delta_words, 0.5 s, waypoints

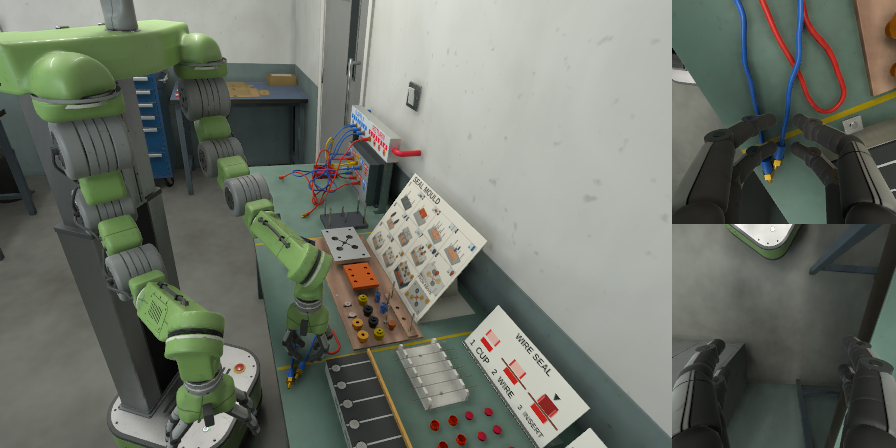R -180 704 396, 0 100 0, 94 0 35, 126, tips 18 -74 147, 18 74 147, -18 74 147, -18 -74 147. L -22 727 610, 0 100 2, 99 0 -16, 17, tips 19 17 146, 18 -17 146, -18 -16 146, -18 16 146. Base. Camera 756, 3 52 85, 100 -6 0

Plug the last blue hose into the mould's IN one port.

R tipaway 0 L left 2 down 13 near 12 cw 7 open 1t500501500i500499501m500499501r500502501 B500500500
